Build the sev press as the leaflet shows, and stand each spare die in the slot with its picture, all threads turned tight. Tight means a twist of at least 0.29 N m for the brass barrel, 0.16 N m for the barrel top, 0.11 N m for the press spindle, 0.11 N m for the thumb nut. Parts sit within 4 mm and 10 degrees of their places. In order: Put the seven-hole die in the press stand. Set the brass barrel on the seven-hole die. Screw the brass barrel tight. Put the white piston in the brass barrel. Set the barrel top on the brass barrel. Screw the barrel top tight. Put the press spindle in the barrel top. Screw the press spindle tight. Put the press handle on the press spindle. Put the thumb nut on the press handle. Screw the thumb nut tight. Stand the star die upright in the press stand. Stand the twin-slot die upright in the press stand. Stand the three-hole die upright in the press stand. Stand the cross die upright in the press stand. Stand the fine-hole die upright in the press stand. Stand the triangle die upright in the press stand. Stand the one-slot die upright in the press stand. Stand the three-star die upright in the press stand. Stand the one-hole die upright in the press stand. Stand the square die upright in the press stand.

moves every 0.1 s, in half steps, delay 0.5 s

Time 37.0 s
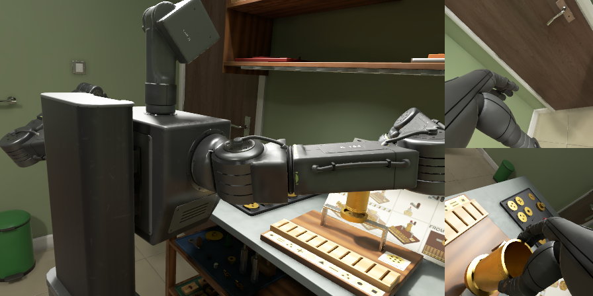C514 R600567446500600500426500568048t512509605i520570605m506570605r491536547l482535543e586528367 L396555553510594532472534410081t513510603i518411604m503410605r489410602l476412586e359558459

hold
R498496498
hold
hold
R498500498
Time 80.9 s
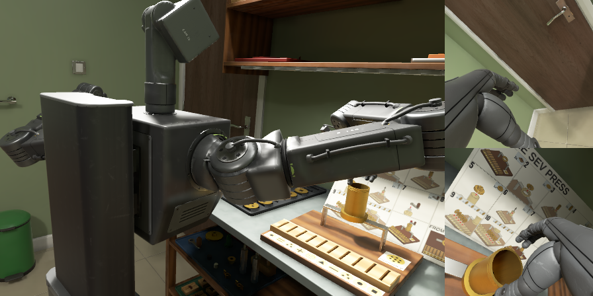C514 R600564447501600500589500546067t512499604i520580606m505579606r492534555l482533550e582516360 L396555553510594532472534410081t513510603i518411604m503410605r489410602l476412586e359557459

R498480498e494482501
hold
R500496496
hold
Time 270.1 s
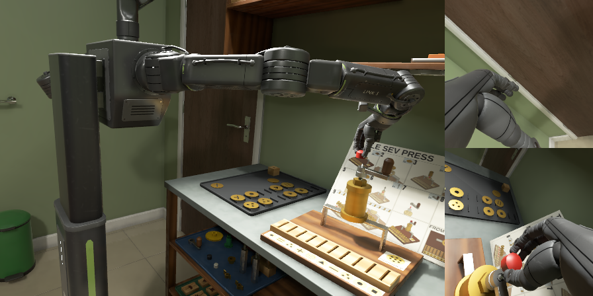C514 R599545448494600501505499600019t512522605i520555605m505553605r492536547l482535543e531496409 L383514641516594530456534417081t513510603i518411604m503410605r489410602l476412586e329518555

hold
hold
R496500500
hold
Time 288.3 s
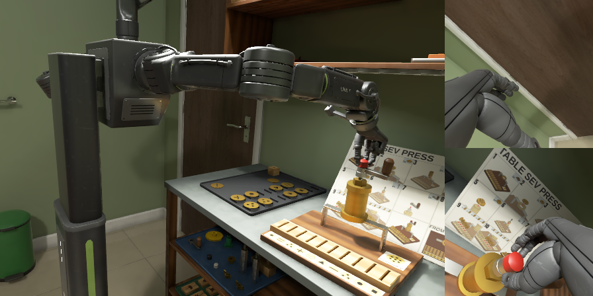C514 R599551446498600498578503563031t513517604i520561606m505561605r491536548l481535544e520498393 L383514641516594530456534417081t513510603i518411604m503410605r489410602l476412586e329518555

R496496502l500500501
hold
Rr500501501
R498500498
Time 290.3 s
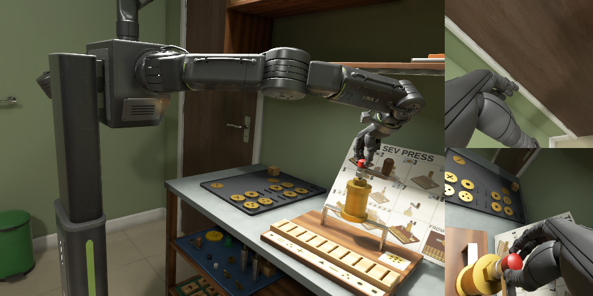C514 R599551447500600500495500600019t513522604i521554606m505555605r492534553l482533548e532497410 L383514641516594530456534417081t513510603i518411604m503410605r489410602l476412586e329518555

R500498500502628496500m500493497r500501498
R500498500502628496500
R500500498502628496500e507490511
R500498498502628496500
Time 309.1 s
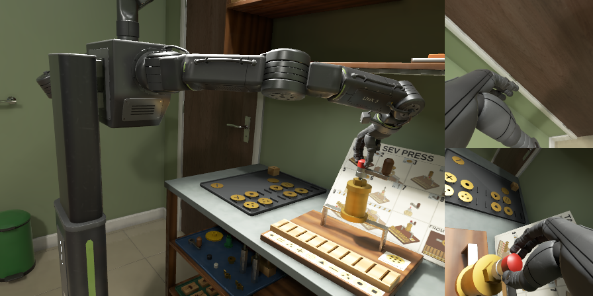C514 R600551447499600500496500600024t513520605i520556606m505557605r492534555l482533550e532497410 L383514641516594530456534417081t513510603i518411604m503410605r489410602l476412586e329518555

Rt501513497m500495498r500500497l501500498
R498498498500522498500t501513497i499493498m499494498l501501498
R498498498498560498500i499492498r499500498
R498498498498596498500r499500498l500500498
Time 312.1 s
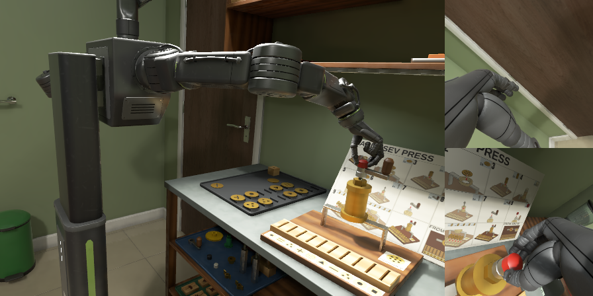C514 R600551447500600500598500479018t512522604i520553605m505553605r492536547l482535543e524496398 L383514641516594530456534417081t513510603i518411604m503410605r489410602l476412586e329517555

R498496498502372498500t500497500i499506500m500506499r500498503l500500502
R500498498502372498500m500504500r500499505l500499503
R500496500502372500500r500499504l501498505
R500496502504372500500e558494581
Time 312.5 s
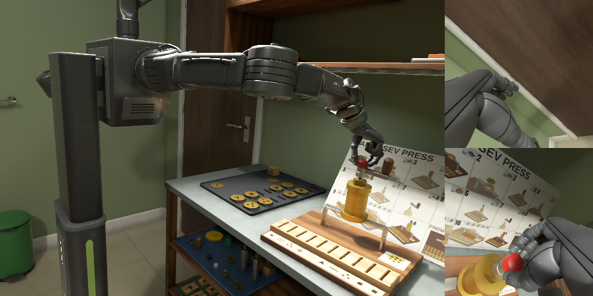C514 R599551447499600499599502513022t512520604i521555605m505556606r492536547l482535543e521497394 L383514641516594530456534417081t513510603i518411604m503410605r489410602l476412586e329517555

R498496502504378500500r500500502l500500502
R498494504506412497500r500500502l500500501
R496496504504450498500l500500501
Rr500500502
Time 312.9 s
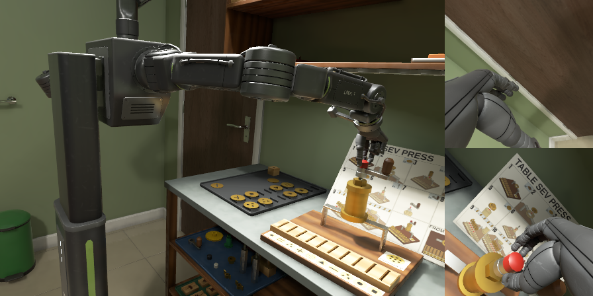C514 R599551446499600498566502576032t512517604i520561605m505562605r492534550l481535545e521498394 L383514641516594530456534417081t513510603i518411604m503410605r489410602l476412586e329517555

Rl500500501
hold
hold
hold
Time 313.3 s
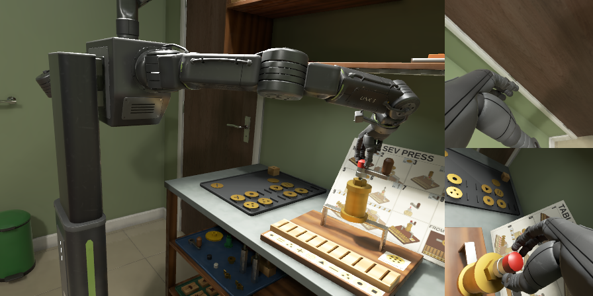C514 R599551446500600499504501600032t512517604i520562605m505562606r492534553l482533548e530498407 L383514641516594530456534417081t513510603i518411604m503410605r489410602l476412586e329517555

hold
R498500498
R498500496
hold
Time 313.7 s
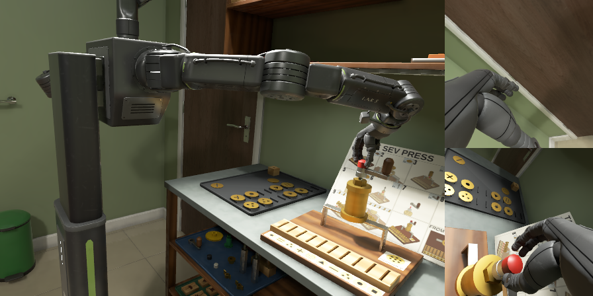C514 R599551447500600500496500600032t512517604i520562605m505562606r492534555l482533550e532498409 L383514641516594530456534417081t513510603i518411604m503410605r489410602l476412586e329517554

hold
hold
hold
Rt501505500i500495500m501494500
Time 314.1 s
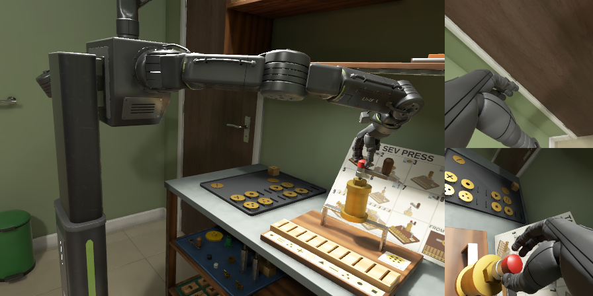C514 R599551447500600500496500600032t512517604i520562605m505562606r492534555l482533550e532498409 L383514641516594530456534417081t513510603i518411604m503410605r489410602l476412586e329517555

hold
Rt500505500i500494500m500494500
Rt500504500i500494500m500494500
Rt500499500i500494500m500494500
Rt500501500i500498500m500498499
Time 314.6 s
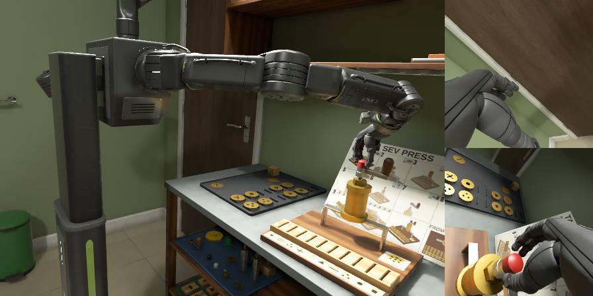C514 R599551447500600500496500600032t512517604i520562605m505562606r492534555l482533550e532498409 L383514641516594530456534417081t513510603i518411604m503410605r489410602l476412586e329517555

Rt501507498i499498499m500497498
Rt501513497i499496498m500496497r500500498l501500498
Rt501516496i499494498m499493497
Rt501514496r500500497
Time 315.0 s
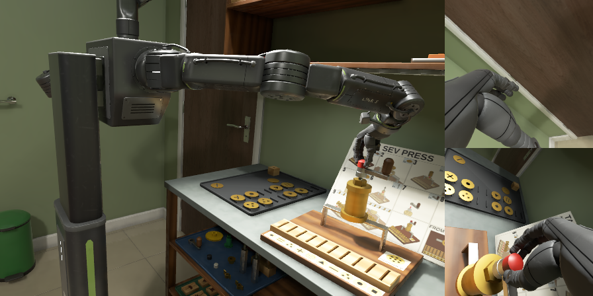C514 R599551447500600500496500600021t513521605i520555606m505555606r492534555l482533550e532498409 L383514641516594530456534417081t513510603i518411604m503410605r489410602l476412586e329517555

R498498500500522500500i499493498l500500498
R500498500498562500500r500500498
R500498500498598500500r500500498l500500498
R498498498500618500500
R498496500502624498500r500500498l500501498
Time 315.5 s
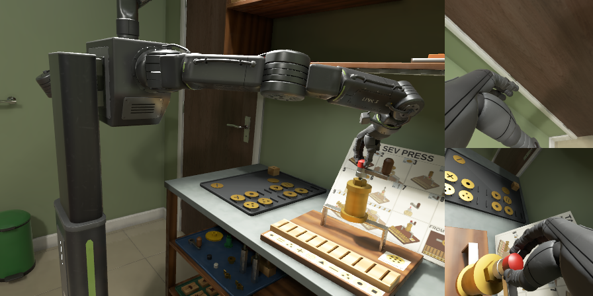C514 R599551447500600500496500600019t513522604i520554605m505555605r492534554l482533548e532498409 L383514641516594530456534417081t513510603i518411604m503410605r489410602l476412586e329517554

R500496500502626496500
R500496500502628496500r500500498l500501498
R500496500502628496500
R500496500502628496500
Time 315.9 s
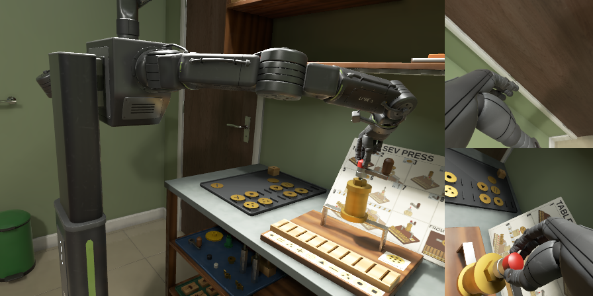C514 R599552447499600498523502597018t513523604i520554605m505554605r492534551l482533546e527497402 L383514641516594530456534417081t513510603i518411604m503410605r489410602l476412586e329517555

R502496500500628496500t502512497r499501499l500501499e527484532 Le500502500
R502496500500608496500
R502494498500568496500
R500496498498532496500
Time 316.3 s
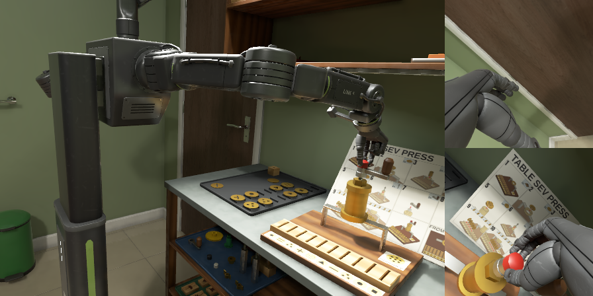C514 R599552447498600498581503559018t512523604i520554605m505554605r492534549l482534544e520498393 L383514641516594530456534417081t513510603i518411604m503410605r489410602l476412586e329517555

Rt502513497r500501499
hold
hold
Rt502511498i499495499m500496499r500501500
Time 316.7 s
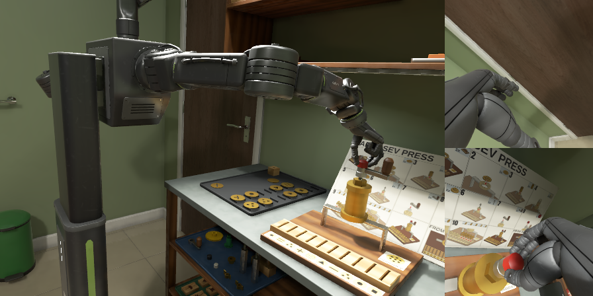C514 R600551447499600500600501492019t512523604i520554605m505554605r492534548l482535543e523497396 L383514641516594530456534417081t513510603i518411604m503410605r489410602l476412586e329517555

R498496498500494500500t501504499i500498499m500499499r500500501
R498496498500460502500t500499500i500501500m500501500r500499500
R498498500500420502500t500499500i500501500m500501500r500499500
R498498498500390502500t500498500i500502500m500502500
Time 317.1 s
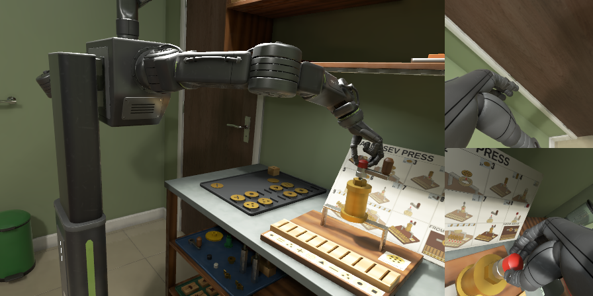C514 R600551447500600500598500478019t512522604i520553605m505554605r491535547l482535543e524496398 L383514641516594530456534417081t513510603i518411604m503410605r489410602l476412586e329517555

R496498498502378500500t500498500i500502500m500502500
R498498496504374498500t500495500i500506500m500506500r500500501l500499501
R500496498504372498500t500497500r500500503
R500496498504372498500i500504500m501503500r500499503l500498504
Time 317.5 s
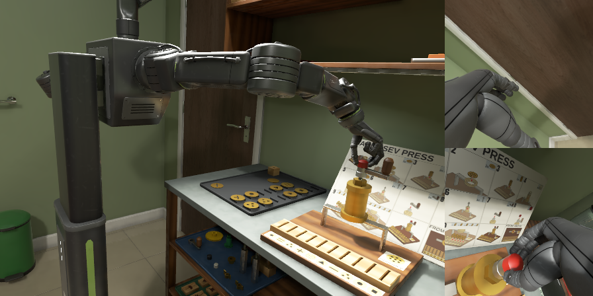C514 R600551447499600499599501489021t512521605i520555605m504555606r492535547l482535543e524496397 L383514641516594530456534417081t513510603i518411604m503410605r489410602l476412586e329517555

R500496500504372500500t501500500r500499506l500499503e542490558
R500496500504372500500l501499505
R500494502504378500500
R498494504504412498500r500500502l501499502
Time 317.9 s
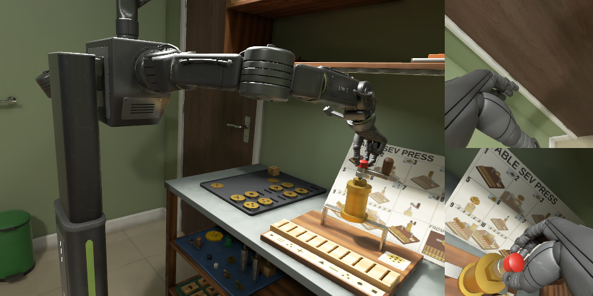C514 R599551447498600498583502555029t512517605i520559605m505560606r492535548l482535543e520498393 L383514641516594530456534417081t513510603i518411604m503410605r489410602l476412586e329517555

R496496504504450498500l500500501
Rl500500501
hold
hold
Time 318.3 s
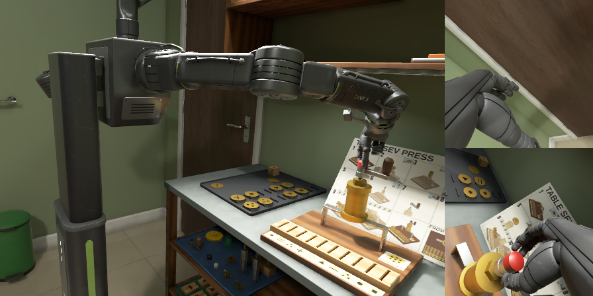C514 R599552446499600498526502597032t513517605i520561605m505562606r492533554l482533548e526497400 L383514641516594530456534417081t513510603i518411604m503410605r489410602l476412586e329517555

hold
Rt500506500i500495500m500494500
hold
Rt500505500i500495500m500494500
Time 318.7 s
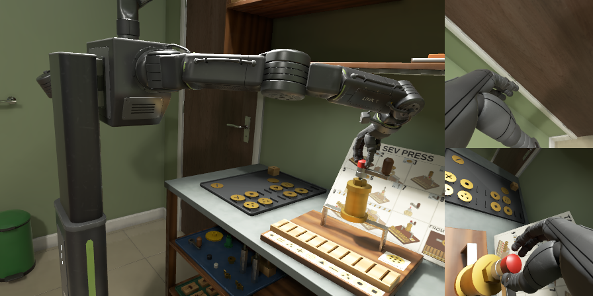C514 R600551447500600500496500600032t513517605i520561605m505562606r492533555l482533550e532498409 L383514641516594530456534417081t513510603i518411604m503410605r489410602l476412586e329517555

Rt500500499i500494500m500494500
Ri500495500m500494500
Ri500494500m500499499
Rt500507499i499499499m500497498
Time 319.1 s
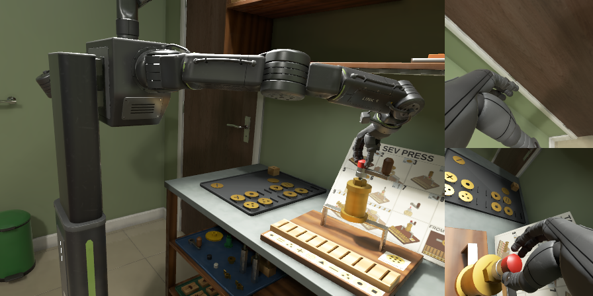C514 R599551447500600500496500600027t513519605i520559605m505559606r492533555l482533550e532498410 L383514641516594530456534417081t513510603i518411604m503410605r489410602l476412586e329517555

Rt501513498i499498499m500495498r500501498l500500498
Rr500500497l501500498
Rt501510498i499496499m499495498
R498500500500522500500m499494497r500500498l501500498
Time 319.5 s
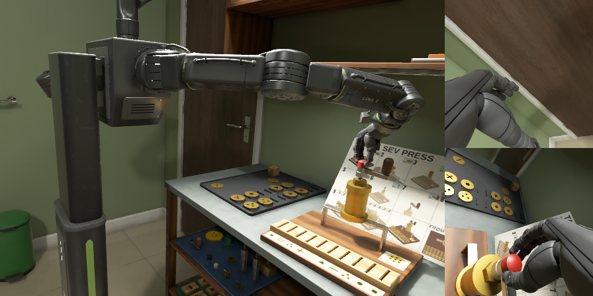C514 R599551447500600500496500600022t513519604i520553606m506554607r492533555l482533550e532498410 L383514641516594530456534417081t513510603i518411604m503410605r489410602l476412586e329517555

R498500498498562500500i499495498r500500498
R498500498498598500500r500500498l500500498
R498498498500618500500
R500498498502626498500t501511498i499494499m500494498r500500498l500500498
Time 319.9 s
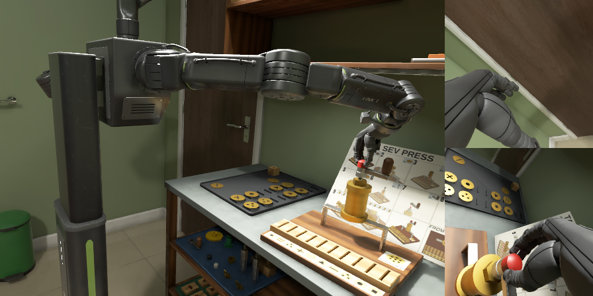C514 R599551447500600500496500600020t513522604i520554606m506554606r492534553l482533548e532498410 L383514641516594530456534417081t513510603i518411604m503410605r489410602l476412586e329517555

R500500498502628496500t501512497m500492497r500500498
R500500500502628496500t502512497i499493498l500501498
R500500500502626496500r500501498
R500500500502628496500e509492513
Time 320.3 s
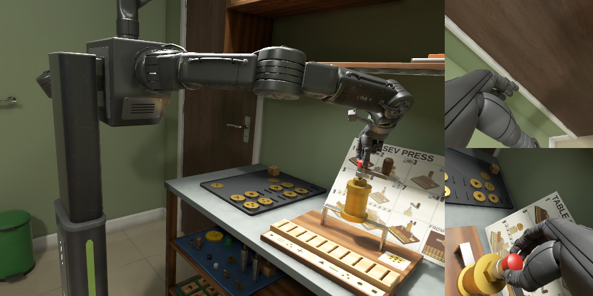C514 R599551447499600498531503595020t512522604i520554605m505554605r492534551l483533546e527497402 L383515641516594530456534417081t513510603i518411604m503410605r489410602l476412586e329517555

R500498498500628496500l500501499
R500498498499608494500
R500498498500568496500
Ri499493498r499501499
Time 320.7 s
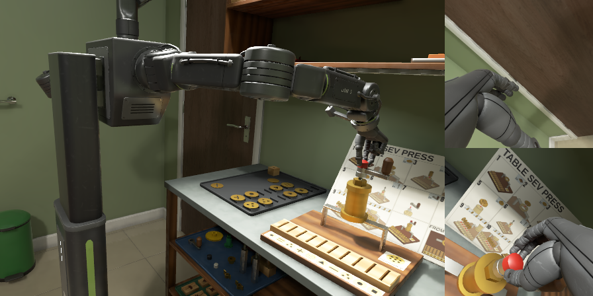C514 R599551447498600498586503551019t512522604i520554605m505554605r492533549l482533544e520498393 L383514641516594530457534417081t513510603i518411604m503410605r489410602l476412586e329517555

hold
Rt501508498i499495499m500494498l500501500
Rr500501500
Rt501507499i499496499m500496499
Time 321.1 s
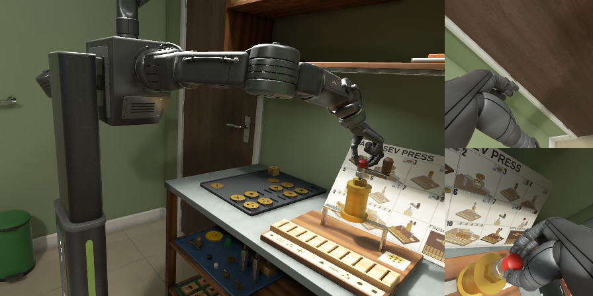C514 R600551447499600500599501486019t512522604i520554605m505554605r492534548l482535543e523497396 L383514641516594530456534417081t513510603i518411604m503410605r489410602l476412586e329517554

Rt500503500i500499500m500499500l500499500
R498500498500494500500t501500500i500501500m500501500r500499500
R498500498500454500500t500499500i500501500
R496500498500408502500t500498500i500502500m500502500
R496500498500374500500t500498500i500502500m500502500
R498498498502364500500t500496500i500506500m500506500r500500501l501500501
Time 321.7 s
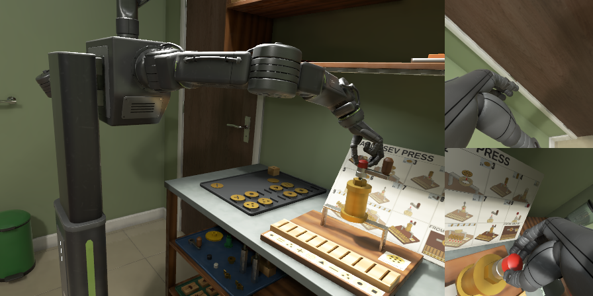C514 R600551447500600500598500479020t512521604i520554605m505554605r491536547l482535543e524496398 L383514641516594530456534417081t513510603i518411604m503410605r489410602l476412586e329517554

R500496496504364498500t500498500m500506499l501498502
R502494498504364498500r500499505l501499504
R502496498504362498500m500501500r500499504l500499503
R502496502504356500500l500500502
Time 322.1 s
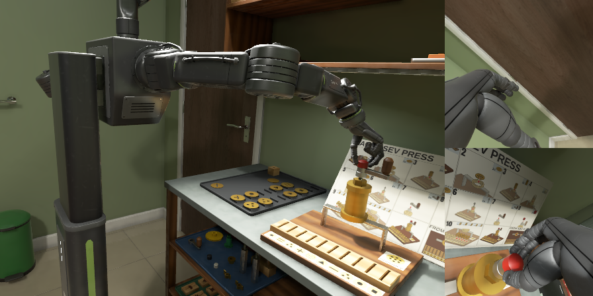C514 R600552447498600499600502499023t512520605i520555605m505556606r492535547l481534543e522497395 L383515641516594530456534417081t513510603i518411604m503410605r489410602l476412586e329517554

R500494504506382497500r500501503l500500501e558500581
R499494506506424497500m500499500l500500501
R496496502r500500503l500500501
Rl500500501
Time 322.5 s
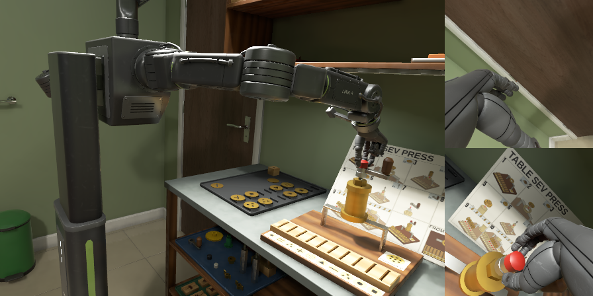C514 R599552446498600498572503570032t512517605i520561606m505563605r492534549l482533545e521498394 L383514641516594530456534417081t513510603i518411604m503410605r489410602l476412586e329517554

R496498496500498500500l501500501
Rl501500501
Rl500500501
Rt500504500i500496500m500496500l500500502
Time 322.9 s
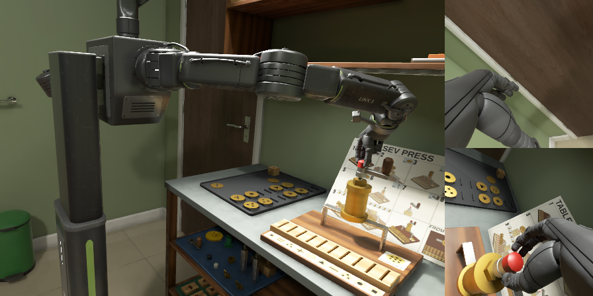C514 R600551447500600499512501599032t512517605i520561606m505562606r492534553l482533547e529498405 L383514641516594530456534417081t513510603i518411604m503410605r489410602l476412586e329516554

Rt500505500i500494500m500494500l500500501
Rt500505500i500494500
Rt500502500i500494500m500494500
Rt500499500i500494500m500494500
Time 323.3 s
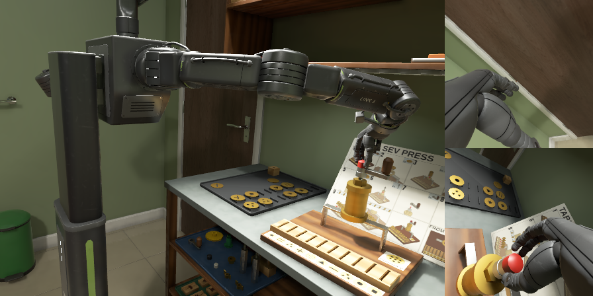C514 R599551447500600500507500600031t512517605i520561606m505562606r492534555l482533549e530498406 L383514641516594530456534417081t513510603i518411604m503410605r489410602l476412586e329516554

Rt500501500i500498500m500499500
Rt501508498i499498499m500498498
Rt501514496i499496498m500496497r500500498l500500498
R498498498500510500500t502516496i499494498m500494497l501500498
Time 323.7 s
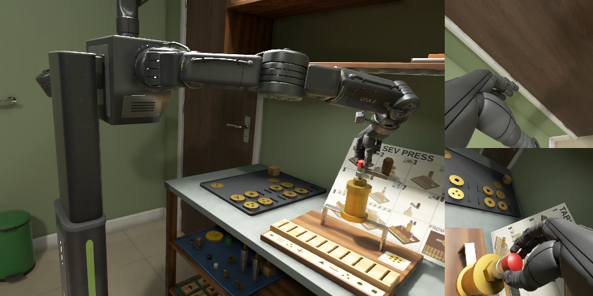C514 R599551447500600499507501600023t512521605i520556606m505557606r492534555l482533550e530498406 L383514641516594530456534417081t513510603i518411604m503410605r489410602l476412586e329516554

R498498498500550500500r500500497
R498498498498592500500i499493498m500493498l501500498
R498498498498624500500t501513497r500500498
R498498500500634498500r500500498l500500498
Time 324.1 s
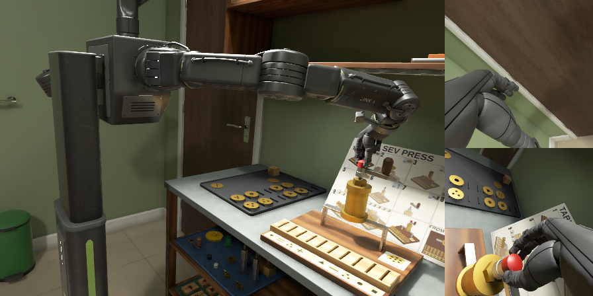C514 R599551447500600499507501600020t512521605i520554606m505555605r492534555l482533550e530498406 L383514641516594530456534417081t513510603i518411604m503410605r489410602l476412586e329516554

R498498500502638496500
R500498502501638494500m500492497r500500498l500500498
R502498500501640494500
R502496500501632494500r500500498l500501498
